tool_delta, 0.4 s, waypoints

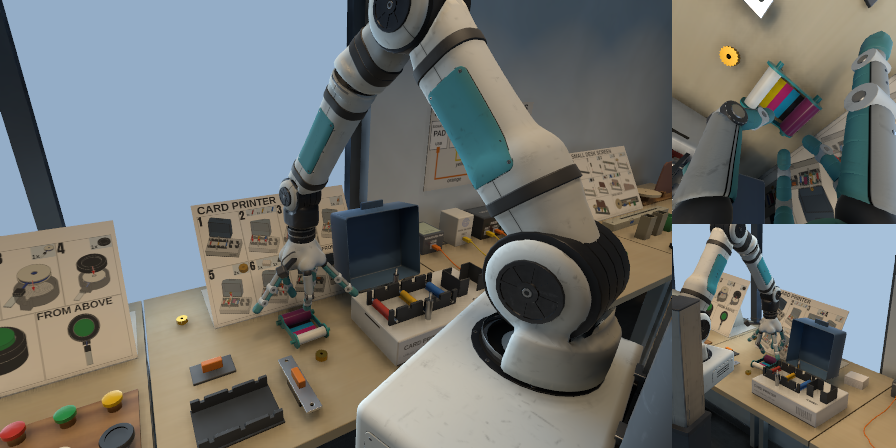R -71 480 743, 0 100 1, -29 -1 96, 49, tips 0 -32 147, 109 -36 132, 19 26 147, -19 26 146, -112 -36 130. Base. Camera 567, 0 37 93, 100 -1 0

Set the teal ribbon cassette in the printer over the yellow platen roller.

R520524533501500472501t500500499i504499496m500500500r500500500l499500499
